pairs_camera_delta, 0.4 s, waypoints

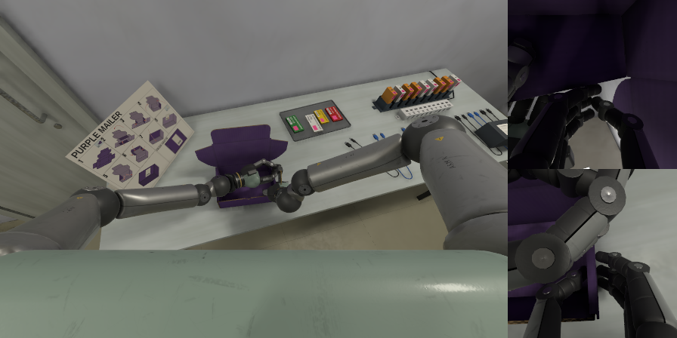R 85 85 828, -8 -3 100, 99 -11 8, 8, tips 0 -12 144, 23 13 146, 0 13 146, -23 14 146. L 85 -3 798, 89 -28 35, -37 -89 25, 0, tips 0 7 144, 23 4 142, 0 -7 148, -23 -2 146. Base. Head 0 60. Camera 801, 0 -50 -87

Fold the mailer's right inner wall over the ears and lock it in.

R: position x=+1 y=-2 z=+2 rotation rx=-0.2 ry=+0.0 rz=+0.0 grip=-4 thumb thumb_x=+0 thumb_y=+2 thumb_z=-1 index index_x=+0 index_y=-1 index_z=+0 middle middle_x=+0 middle_y=-1 middle_z=+0 ring ring_x=+0 ring_y=-1 ring_z=+0 | L: position x=+3 y=-1 z=+4 rotation rx=+1.0 ry=+0.9 rz=-0.3 thumb thumb_x=+0 thumb_y=+2 thumb_z=+0 index index_x=+0 index_y=-13 index_z=+5 middle middle_x=+0 middle_y=-1 middle_z=-1 ring ring_x=+0 ring_y=-5 ring_z=+1 | base forward=+1 left=+0 turn_left=+0.0 | head pan=+0.2 tilt=-0.1
